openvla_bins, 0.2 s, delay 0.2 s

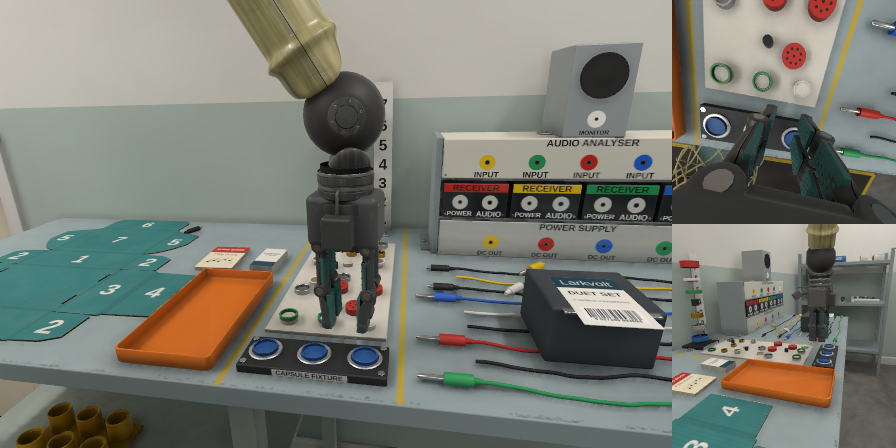R 16 104 492, 3 95 30, 96 6 -27, 30. Base. Camera 316, -3 -95 -31

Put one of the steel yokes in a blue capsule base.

113 120 159 128 142 133 68 128 128 128
